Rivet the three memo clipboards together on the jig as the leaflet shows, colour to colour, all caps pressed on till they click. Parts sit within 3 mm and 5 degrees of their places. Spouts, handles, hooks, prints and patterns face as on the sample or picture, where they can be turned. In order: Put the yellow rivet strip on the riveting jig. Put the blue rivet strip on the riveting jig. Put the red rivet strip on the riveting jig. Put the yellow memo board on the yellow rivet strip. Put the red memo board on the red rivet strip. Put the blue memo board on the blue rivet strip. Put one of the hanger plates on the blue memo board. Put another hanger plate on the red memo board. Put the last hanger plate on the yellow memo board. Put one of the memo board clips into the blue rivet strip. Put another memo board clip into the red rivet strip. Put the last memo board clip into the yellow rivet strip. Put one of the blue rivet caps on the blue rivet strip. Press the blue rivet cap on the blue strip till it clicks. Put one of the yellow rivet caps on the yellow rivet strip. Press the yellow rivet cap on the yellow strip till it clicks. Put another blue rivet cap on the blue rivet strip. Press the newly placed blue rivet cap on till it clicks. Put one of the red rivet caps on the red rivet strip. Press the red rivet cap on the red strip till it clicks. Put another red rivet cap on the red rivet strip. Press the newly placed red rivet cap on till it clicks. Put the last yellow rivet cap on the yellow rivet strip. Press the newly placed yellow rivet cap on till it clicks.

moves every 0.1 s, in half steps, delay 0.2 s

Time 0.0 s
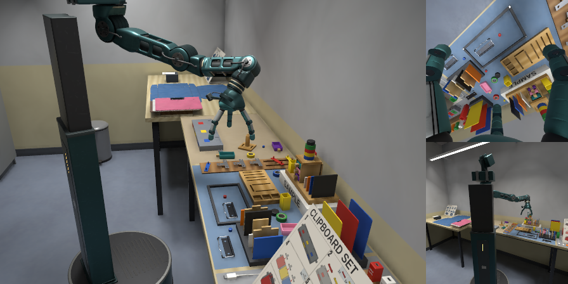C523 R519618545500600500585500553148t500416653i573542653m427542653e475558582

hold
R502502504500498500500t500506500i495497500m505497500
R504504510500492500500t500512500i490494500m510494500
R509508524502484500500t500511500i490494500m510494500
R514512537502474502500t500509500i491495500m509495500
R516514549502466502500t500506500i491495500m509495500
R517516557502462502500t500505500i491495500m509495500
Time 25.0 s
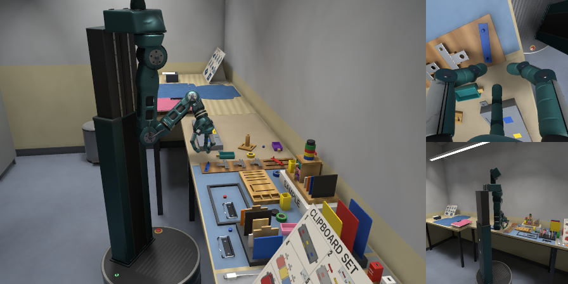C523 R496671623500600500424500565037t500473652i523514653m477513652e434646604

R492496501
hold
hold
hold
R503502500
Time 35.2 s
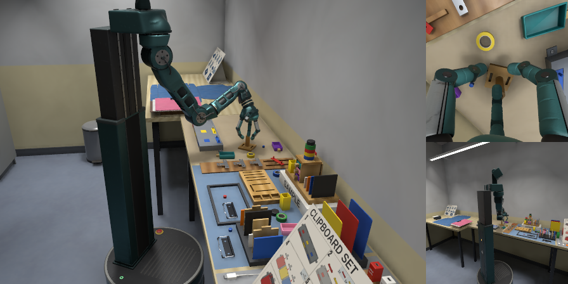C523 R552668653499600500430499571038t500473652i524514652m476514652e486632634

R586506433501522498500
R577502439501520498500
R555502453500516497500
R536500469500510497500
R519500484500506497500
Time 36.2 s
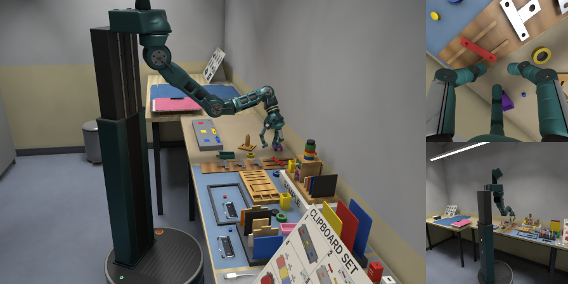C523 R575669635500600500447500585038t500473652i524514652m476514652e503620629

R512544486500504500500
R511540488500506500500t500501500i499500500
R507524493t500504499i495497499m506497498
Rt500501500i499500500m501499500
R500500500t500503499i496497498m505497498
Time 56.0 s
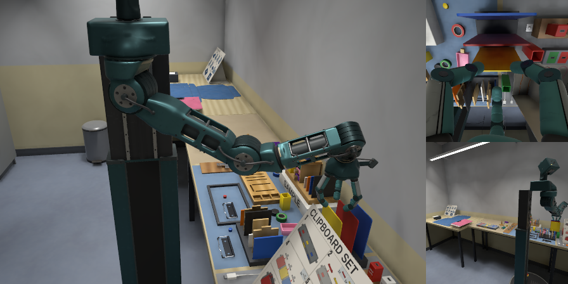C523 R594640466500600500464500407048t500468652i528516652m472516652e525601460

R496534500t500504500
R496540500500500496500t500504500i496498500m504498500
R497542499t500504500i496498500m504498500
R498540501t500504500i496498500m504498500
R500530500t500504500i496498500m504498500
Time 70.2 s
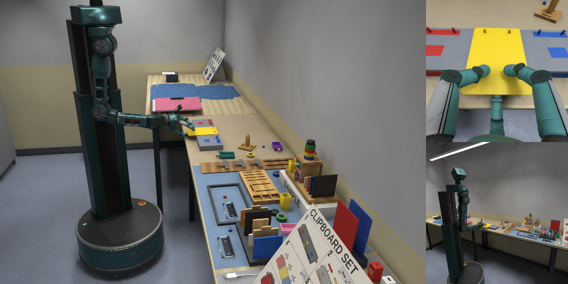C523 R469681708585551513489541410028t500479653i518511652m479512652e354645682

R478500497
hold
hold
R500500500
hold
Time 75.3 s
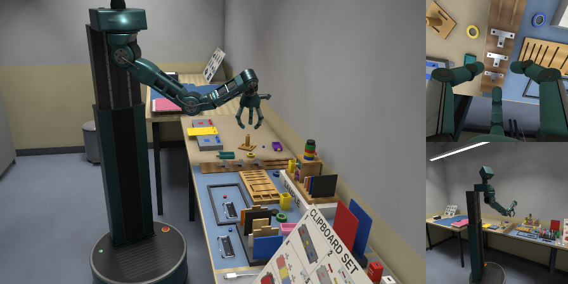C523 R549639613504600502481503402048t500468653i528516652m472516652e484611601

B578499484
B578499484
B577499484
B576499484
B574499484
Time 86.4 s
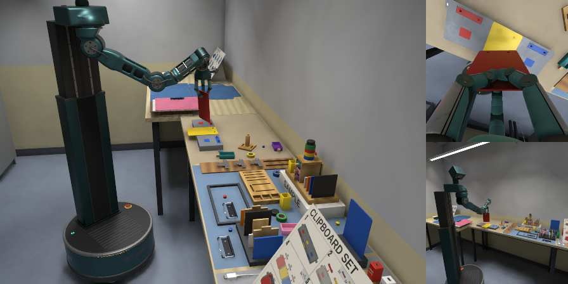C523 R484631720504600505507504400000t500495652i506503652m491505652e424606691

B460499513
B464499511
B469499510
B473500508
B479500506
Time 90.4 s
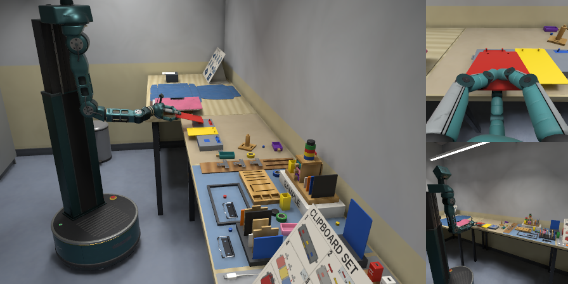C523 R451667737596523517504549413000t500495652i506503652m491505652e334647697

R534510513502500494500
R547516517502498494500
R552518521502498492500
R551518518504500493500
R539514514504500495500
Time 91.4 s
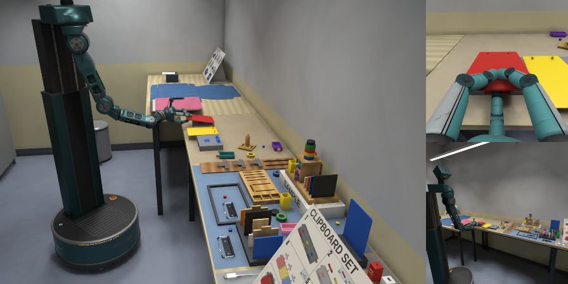C523 R467673743597515518508551414000t500495652i506503652m491505652e355643703

R498508499
R498508499
R498508499
R498510499
hold
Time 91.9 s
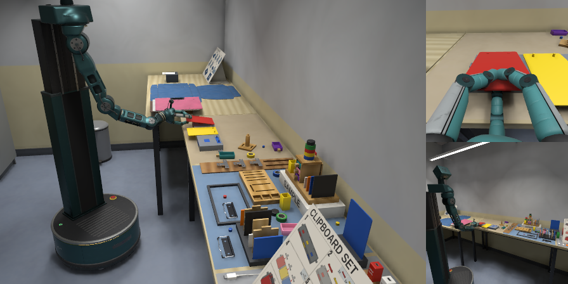C523 R467675743597515518508551414000t500495652i506503652m491505652e356643703

hold
hold
hold
R499502502499500504500t500524484i473484476m529483477
R499504502498500512500t500509496i490494494m511494494
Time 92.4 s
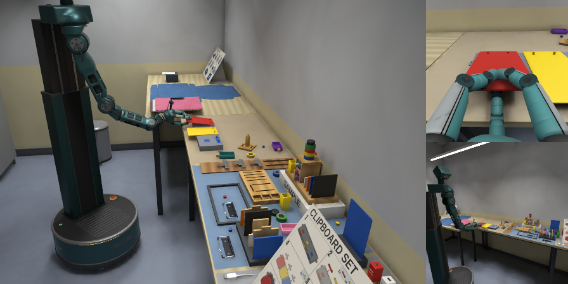C523 R467676742597515518508551414000t500495652i506503652m491505652e357643703

R501508503495498522500t500499500i501500500m499500500
R502512501495498528500t500499500
R504514499494500532500t500498499i501501499m500500499
R504514499494502534500t500498499i501501499m500500499
R494510498495500528500t500494500i504503500m497502499
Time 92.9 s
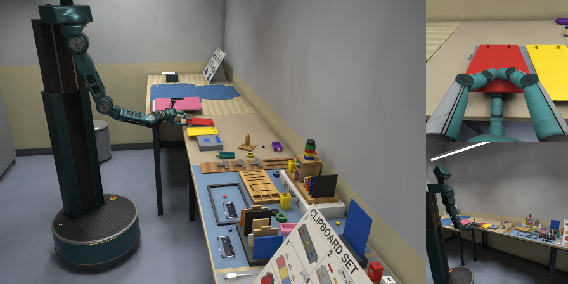C523 R467679743593531518500549413003t500492653i508504652m488507653e354644702

R480508496498500518500t500489500i509505500m491505499
R464504493499500510500i511506500m491505499
R460500494t500494500i507504500m494503500
R466500494i503502501m499501501
R478500497i500500501m502499501
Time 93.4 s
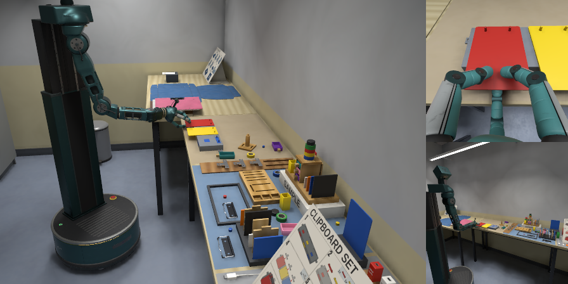C523 R462681742586548516491545411024t500481652i517510652m480512652e348645701

R490500499m503498500
hold
Rm502499500
hold
R498498499t500496500i503501500m498501500
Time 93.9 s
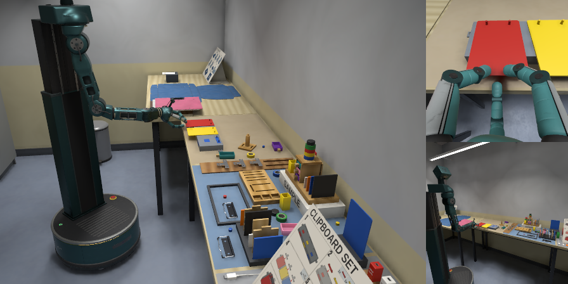C523 R458681741586548516491545411024t500480652i518510653m482510652e345646700

R494490500t500492500i507504500m493504500
R485482502499498502500
R475468507498490506500
R467460513497482510500t500498500
R466454521498476514500
R468456530497470518500
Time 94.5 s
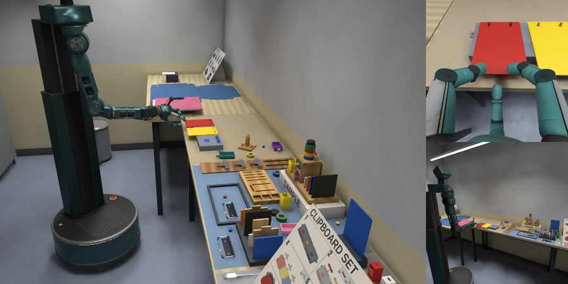C523 R453675743583551521496544410040t500472652i524514653m475514653e341646699

R469458532496466520500
R471460533494466519500
R473462532494468519500
R477466528497470518500
R483474520498478512500
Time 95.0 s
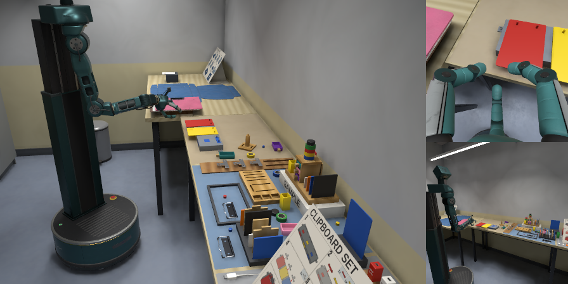C523 R445666750567563538513541410040t500472652i525514653m475514653e346645700

R488484513498486508500
R494492506
hold
hold
hold
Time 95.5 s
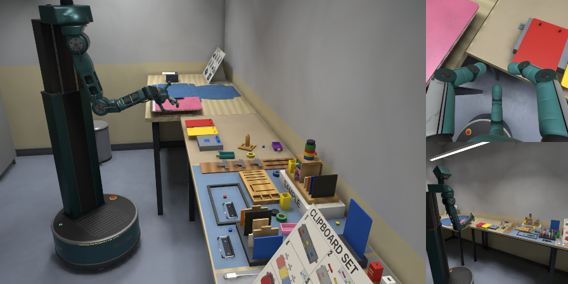C523 R441661754556569545522540411040t500472652i525514653m475514653e350645700

B501500500
B504500499
B509500497
B515500495
B520500493
B525500492
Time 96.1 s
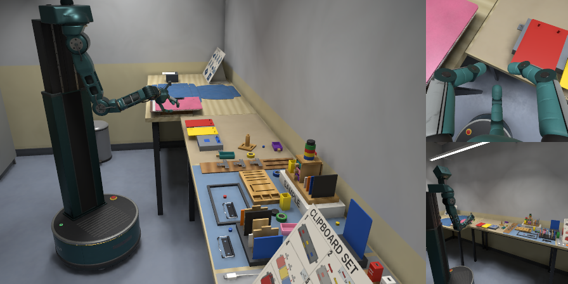C523 R443661753556569545521540411040t500472652i525514653m475514653e353645698

B530500490
B534500489
B538500487
B543499486
B548499484
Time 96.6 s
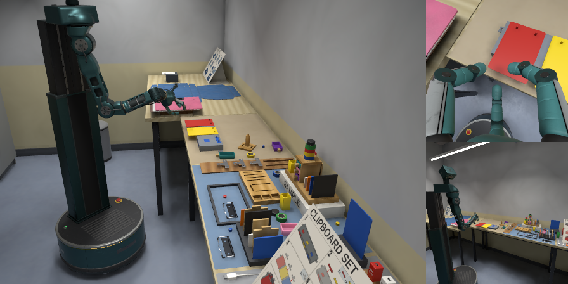C523 R456661739558569543518541410040t500472652i525514653m475514653e365645687

B552499484
B555499484
B558499482
B562499480
B565499479
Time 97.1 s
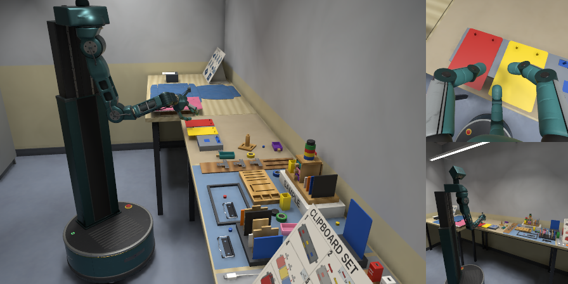C523 R478661714560569540513541410040t500472652i525514653m475514653e384645666

B568499478
B570498477
R500500498 B572498476
B574498477
B576499478
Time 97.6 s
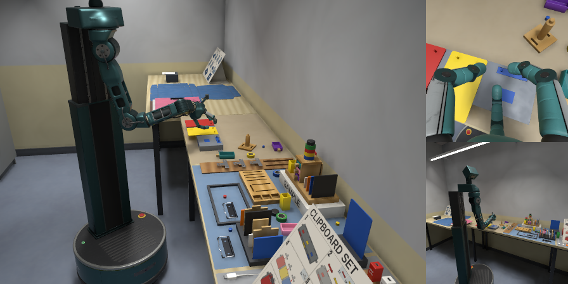C523 R505661678563569535506541409040t500472652i525514653m475514653e408645638

B577498476
B578498475
B579498475
B579498476
B578498475
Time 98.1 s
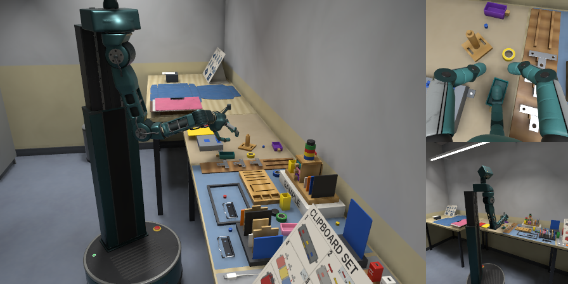C523 R531661635566569529498541409040t500472652i525514653m475514653e431645604

B577498475
B577498476
B576498476
B574498477
B573498478
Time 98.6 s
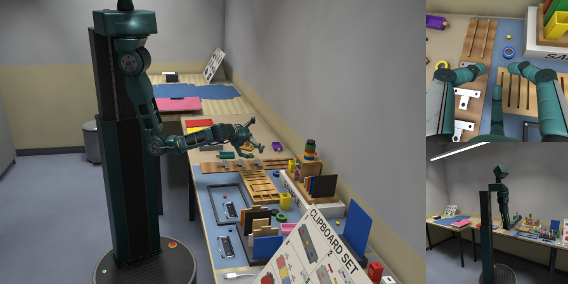C523 R554661589568569523489541409040t500472652i525514653m475514653e452645567

B571498478
B569499479
B565499480
B562499481
B559499480
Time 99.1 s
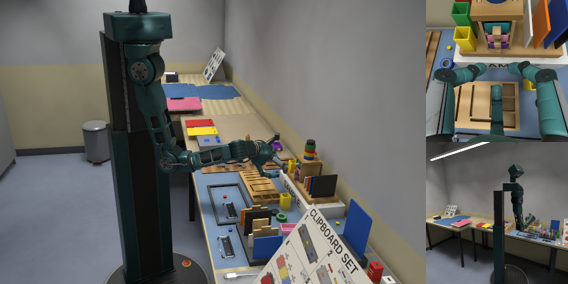C523 R573661542570569517481541411040t500472652i525514653m475514653e467645533

B556499482
B552499483
B548499485
B544499486
B540499488
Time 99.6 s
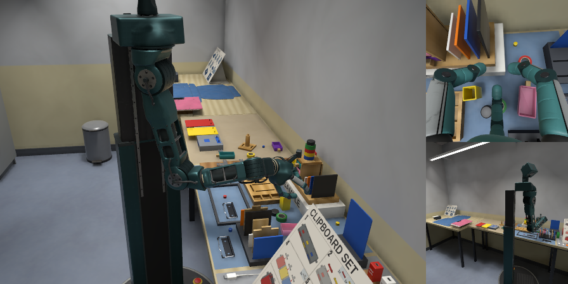C523 R583661510571569513476541412040t500472652i525514653m475514653e478645505

B535499490
B530499492
B525500493
B521500494
B516500495
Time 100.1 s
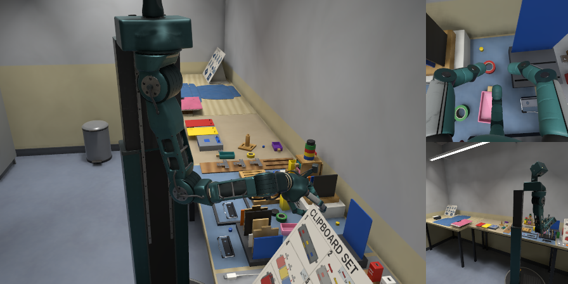C523 R589661487571569510472541413040t500472652i525514653m475514653e483645488

B510500495
B505500497
hold
hold
hold
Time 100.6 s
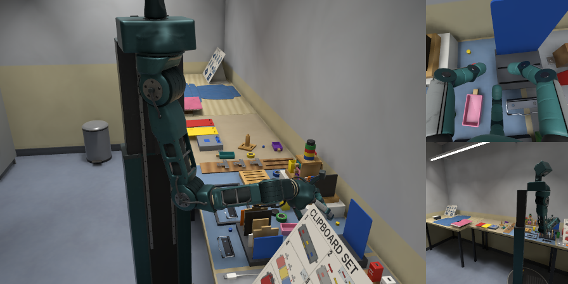C523 R591661480571569509471541413040t500472652i525514653m475514653e485645483

hold
R501500498 B500500500
R507494496499498504500
R515484494499498511500
R527470487497496519500
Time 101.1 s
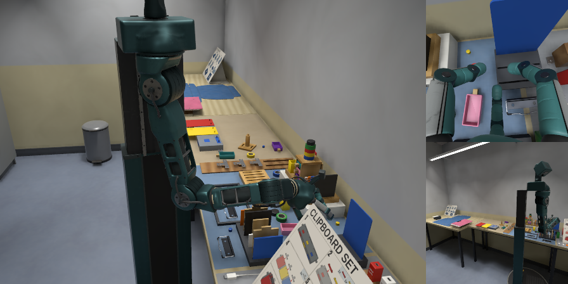C523 R591661480571570509471541413040t500472652i525514653m475514653e486644482

R538460480495494526500
R546452471492492533500
R550448468491492537500
R550444468492494539500
R549446473494494539500
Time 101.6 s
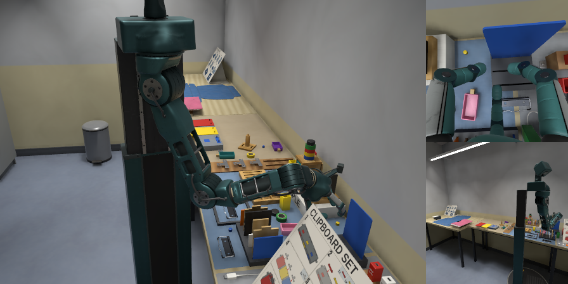C523 R599652475554584509468530410040t500472652i525514653m475514653e509634474

R546454478493496535500
R542462481492496531500
R532476487493498522500
R521486494497498513500
R508496498500500506500
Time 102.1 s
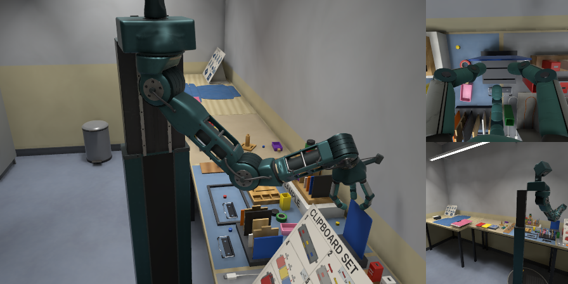C523 R611641468523597504465512407040t500472652i525514653m475514653e533612468

hold
hold
hold
R509510502t500502500i497498500m503499500
R518520504498500499500t500505500i495497500m504497500
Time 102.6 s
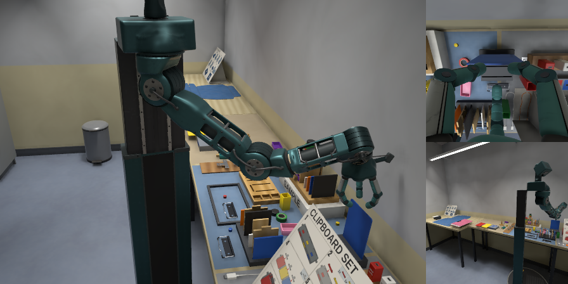C523 R612640468520598504465511407040t500472652i525514653m475514653e535609468

R518530506
R514538505t500504500i495497500m505497500
R505542503499498502500t500501500i498499499m502499499
R498540501500498506500t500509497i488493495m511493495
R496532499500500506500t500502500i499499500m502499500
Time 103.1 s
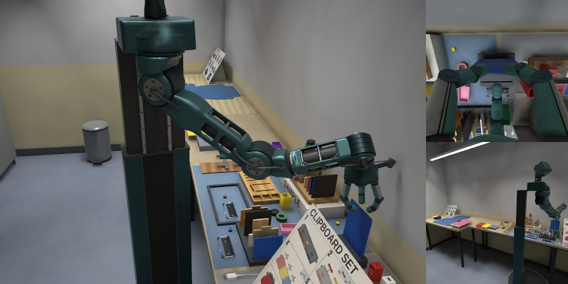C523 R615647469521598503465510407029t500477652i519511653m480511653e536608469

R496522499t500505498i493496497m507496497
R496510499499500502500t500512494i485491491m516491491
R498502501t500498502i504502502m497502502
R500500500t500494503
Rt500491504i511506505m490506505
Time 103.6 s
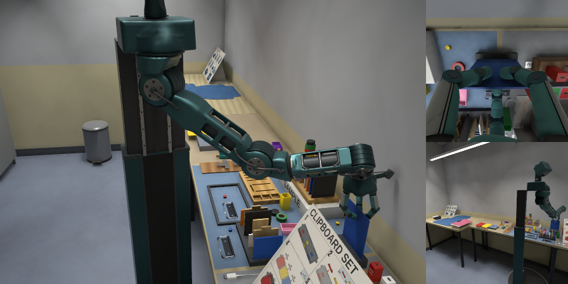C523 R614653469516599502465508407005t500488648i508505648m491505648e536608469

Rt500500501i501500502m499501502
Rt500504500i496498500m504498500
Rt500505500i494497499
Rt500505500i494497499m505497499
Rt500505500i495497500m505497500
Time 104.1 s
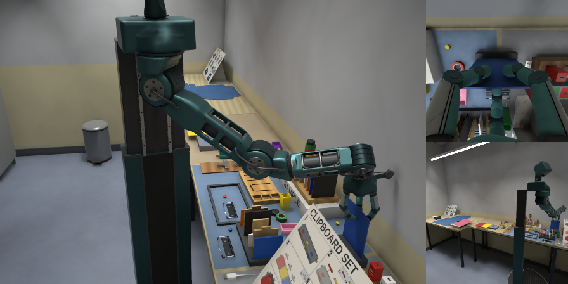C523 R614653469516599502465508407018t500483652i515508653m485509653e536608469

Rt500505500i496498500
Rt500505500i496497500m504498500
Rt500505500i495497500m501500500
Rt500505500i495497500
Ri497498499m502499499
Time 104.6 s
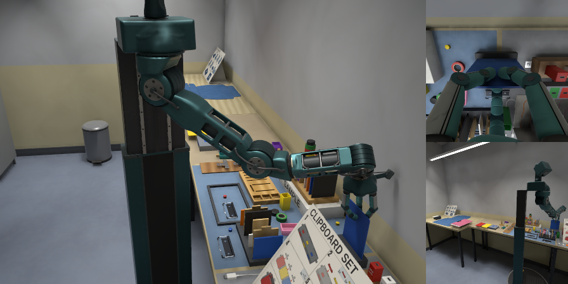C523 R614653469516599502465508407005t500490653i509505653m489506653e536608469

Rt500512493i484491489m518490489
Rt500522484i471483475m531482476
Rt500530476i464479462m538478463
Rt500528478i465480464
Rt500528479i465480464m537479465
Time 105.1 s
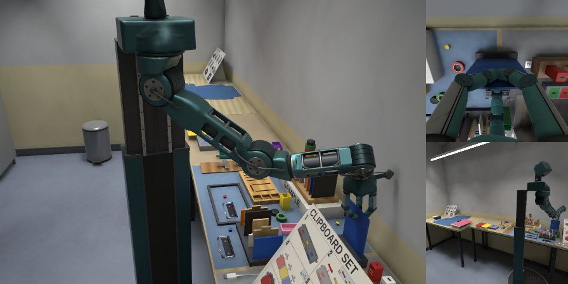C523 R614653469516599502465508407000t500494651i505503652m491505652e536608469

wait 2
R500492500
R498486501
R498474501
R494464502501500498500
R490458503503500495500
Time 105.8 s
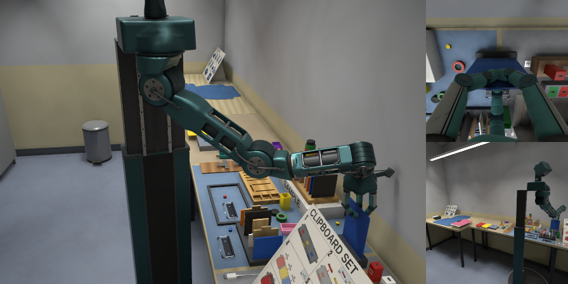C523 R614650469516599502465508407000t500494651i505503652m491505652e536608469

R481462507506498490500
R471472516508496483500
R461484523510494477500
R449496528511492472500
R442504532515490469500
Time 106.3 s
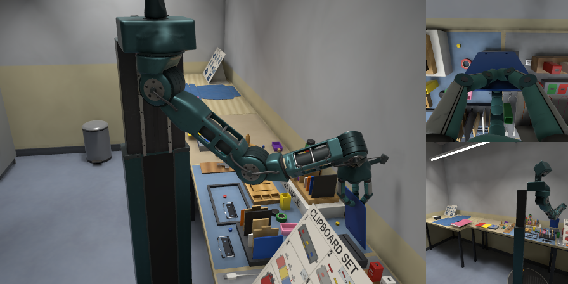C523 R608642472528596508469517406000t500494651i505503652m491505652e529617470

R437510535514492467500
R435514536514494465500
R431518537514494465500
R427520538514494465500
R419518540514494465500
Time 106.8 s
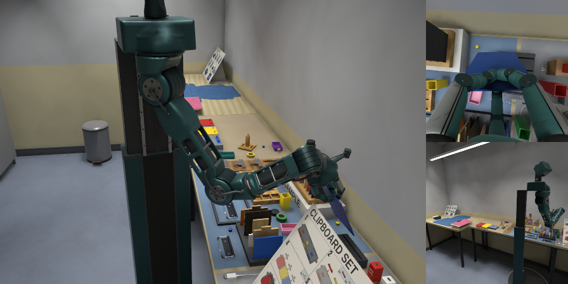C523 R593645481554582521483535408000t500494651i505503652m491505652e505636474

R416518543516496465500
R414518550516496465500
R413520556514498465500
R420522565514500465500
R428524571514502465500
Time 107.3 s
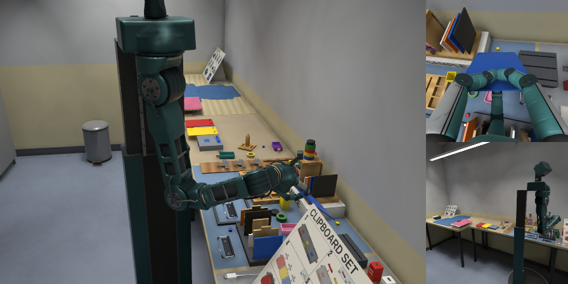C523 R572649494575557532500549413000t500494651i505503652m491505652e472646487

R433526576513502463500
R437526576511502464500
R444526571510502468500
R452524560507502471500
R464518545505502478500
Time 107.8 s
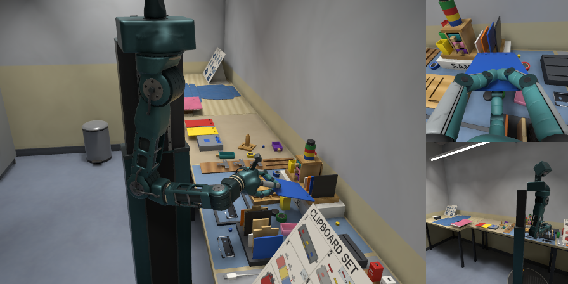C523 R554655515590526535515557419000t500494651i505503652m491505652e443643497

R476512527503502487500
R489506513500500494500
hold
hold
hold
